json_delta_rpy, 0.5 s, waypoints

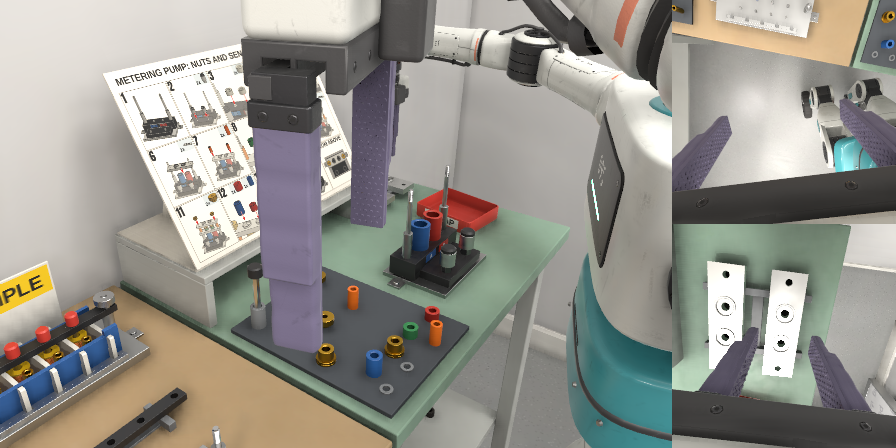R 514 -578 80, 0 0 -100, -35 -94 0, 60. L 330 319 366, 0 0 -100, 0 -100 0, 128. Base. Camera 240 609 549, 27 -84 -47, -95 -31 0

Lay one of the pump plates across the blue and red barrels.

{"right": {"position": {"x": 0.5, "y": 1.6, "z": -54.2}, "rotation": {"roll": 0.1, "pitch": 0.0, "yaw": 1.2}}, "left": {"position": {"x": 0.0, "y": 0.1, "z": -0.1}}, "base": {"forward": 0.0, "left": 0.1, "turn_left": 0.0}}
